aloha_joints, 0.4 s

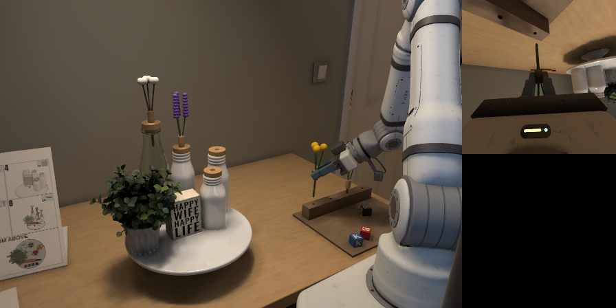R joints 44 27 131 81 52 -153, 476 -162 149, 62 49 -62, -62 79 0, 15. Torso joints 561. Base. Camera -209 559 591, 79 -49 -37, -53 -85 0
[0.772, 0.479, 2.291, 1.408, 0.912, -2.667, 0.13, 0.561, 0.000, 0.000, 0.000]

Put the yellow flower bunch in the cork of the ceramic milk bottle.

[0.682, 0.276, 2.339, 1.409, 0.948, -2.492, 0.07, 0.561, 0.000, 0.000, 0.000]
